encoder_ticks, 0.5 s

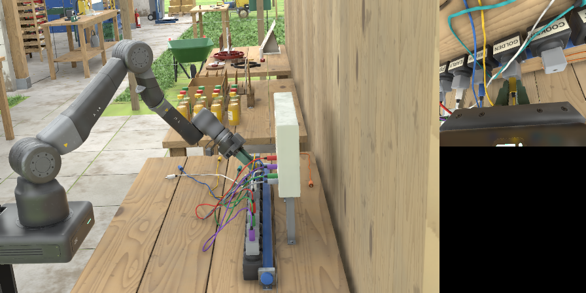R joints -43 62 77 -74 44 -59, 675 341 121, 70 -26 -66, 34 94 0, 14. Torso joints 503. Base. Camera 742 -1509 794, -9 95 -31, 100 7 -7
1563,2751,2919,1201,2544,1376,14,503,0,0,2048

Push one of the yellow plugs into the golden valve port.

1560,2745,2922,1205,2546,1374,28,504,0,0,2048
